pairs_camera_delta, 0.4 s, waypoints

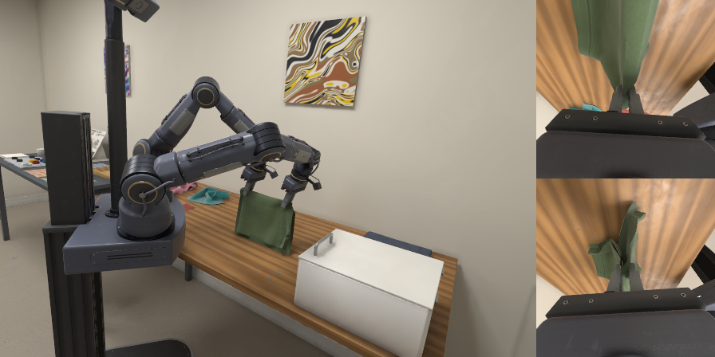R 70 105 1164, -35 85 40, -59 14 -80, 11. L -92 63 1279, -35 84 41, -59 14 -79, 10. Base. Camera 550, 8 -97 -23

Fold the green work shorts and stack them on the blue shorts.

R: position x=+6 y=-46 z=-2 rotation rx=-0.1 ry=+1.5 rz=+0.4 grip=-3 | L: position x=+9 y=-47 z=+2 rotation rx=-0.1 ry=+1.7 rz=+0.7 grip=-2 | base forward=+0 left=+0 turn_left=+0.0
